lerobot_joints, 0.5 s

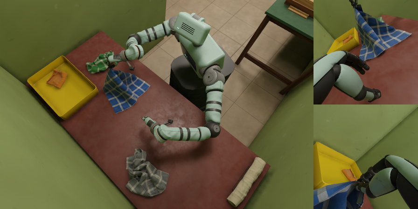R joints 91 31 -35 100 69 -153 125, 654 -110 245, 43 -19 -88, 81 -36 47, 0, tips 15 31 104, 18 40 105, 4 35 103. L joints 62 74 -25 88 145 -92 -4, 565 278 123, -16 -24 -96, -51 85 -13, 46, tips 12 -10 105, 18 -68 106, 3 -69 105. Torso joints 117. Base. Camera 697 606 1178, -19 -36 -91, -90 44 1
{"right_j1.pos": 90.5, "right_j2.pos": 30.9, "right_j3.pos": -34.5, "right_j4.pos": 99.9, "right_j5.pos": 69.5, "right_j6.pos": -153.3, "right_j7.pos": 124.7, "right_grip.pos": 0, "right_thumb_x.pos": 14.7, "right_thumb_y.pos": 30.7, "right_thumb_z.pos": 103.9, "right_index_x.pos": 18.2, "right_index_y.pos": 39.6, "right_index_z.pos": 104.7, "right_middle_x.pos": 3.8, "right_middle_y.pos": 35.3, "right_middle_z.pos": 102.8, "left_j1.pos": 62.5, "left_j2.pos": 74.0, "left_j3.pos": -25.2, "left_j4.pos": 87.5, "left_j5.pos": 144.5, "left_j6.pos": -91.6, "left_j7.pos": -4.0, "left_grip.pos": 57, "left_thumb_x.pos": 12.1, "left_thumb_y.pos": -10.1, "left_thumb_z.pos": 104.6, "left_index_x.pos": 18.0, "left_index_y.pos": -68.4, "left_index_z.pos": 105.6, "left_middle_x.pos": 3.1, "left_middle_y.pos": -68.9, "left_middle_z.pos": 105.3, "t1.pos": 116.6, "forward.pos": 0.0, "left.pos": 0.0, "turn_left.pos": 0.0}

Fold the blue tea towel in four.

{"right_j1.pos": 90.8, "right_j2.pos": 30.6, "right_j3.pos": -34.2, "right_j4.pos": 99.9, "right_j5.pos": 69.7, "right_j6.pos": -154.2, "right_j7.pos": 125.0, "right_grip.pos": 0, "right_thumb_x.pos": 18.0, "right_thumb_y.pos": 63.9, "right_thumb_z.pos": 84.0, "right_index_x.pos": 13.5, "right_index_y.pos": 15.4, "right_index_z.pos": 89.1, "right_middle_x.pos": 4.7, "right_middle_y.pos": 27.2, "right_middle_z.pos": 97.3, "left_j1.pos": 62.1, "left_j2.pos": 74.2, "left_j3.pos": -24.3, "left_j4.pos": 88.0, "left_j5.pos": 144.6, "left_j6.pos": -91.6, "left_j7.pos": -3.8, "left_grip.pos": 57, "left_thumb_x.pos": 11.8, "left_thumb_y.pos": -9.6, "left_thumb_z.pos": 104.0, "left_index_x.pos": 18.0, "left_index_y.pos": -68.2, "left_index_z.pos": 105.6, "left_middle_x.pos": 3.4, "left_middle_y.pos": -68.7, "left_middle_z.pos": 105.1, "t1.pos": 114.1, "forward.pos": 0.1, "left.pos": -0.1, "turn_left.pos": 0.0}
